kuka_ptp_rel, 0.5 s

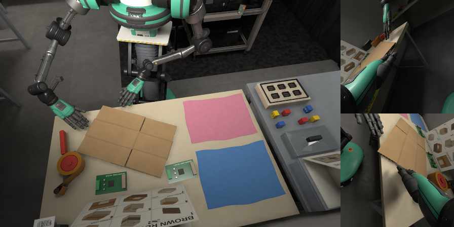R joints 25 45 -26 79 74 -74 -66, 464 -320 825, -5 -17 -98, 33 93 -18, 28, tips 56 104 74, 27 140 101, 4 153 102, -18 145 97, -39 121 88. L joints -8 25 -56 114 -22 -46 37, 263 -45 774, 16 -10 -98, -82 55 -19, 28, tips 56 -104 74, 27 -144 97, 4 -151 105, -18 -145 98, -40 -121 88. Torso joints 340. Base. Camera 898 269 1711, -51 -7 -86, -14 99 0

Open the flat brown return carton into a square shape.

R: PTP_REL {A1 5.83, A2 -1.92, A3 -4.04, A4 2.47, A5 -3.64, A6 -5.75, A7 2.03}
R: GRIP(28.0)
L: PTP_REL {A1 -2.62, A2 -3.16, A3 -1.43, A4 -1.64, A5 -5.17, A6 -0.06, A7 1.14}
L: GRIP(28.7)
L: SET_middle({middle_x 0.0, middle_y -1.1, middle_z -1.0})
